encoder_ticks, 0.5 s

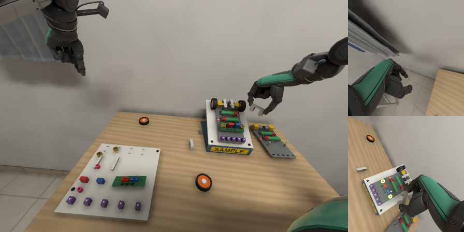R joints 12 64 42 122 72 -103 4, 403 -442 1062, 3 -13 -99, 99 11 2, 24, tips 14 20 124, 14 72 125, 6 45 63, -10 43 56, -22 42 51. L joints 113 10 -73 47 53 -95 58, 699 116 1122, 0 0 -100, -89 -47 0, 12, tips 15 -28 124, 15 -66 125, 6 -44 74, -10 -40 66, -21 -39 59. Torso joints 201. Base. Head -20 26. Camera 165 -32 1264, 75 -31 -58, -34 -94 6
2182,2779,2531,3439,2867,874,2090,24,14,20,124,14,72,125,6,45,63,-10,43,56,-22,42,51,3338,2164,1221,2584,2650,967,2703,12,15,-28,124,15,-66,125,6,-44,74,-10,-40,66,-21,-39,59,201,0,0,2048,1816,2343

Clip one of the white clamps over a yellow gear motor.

2121,2724,2547,3283,2697,961,2016,9,16,49,116,19,44,116,6,45,63,-11,43,56,-21,41,51,3338,2163,1221,2584,2650,967,2703,12,15,-28,124,15,-66,125,6,-44,74,-10,-40,65,-21,-40,59,201,0,0,2048,1816,2343
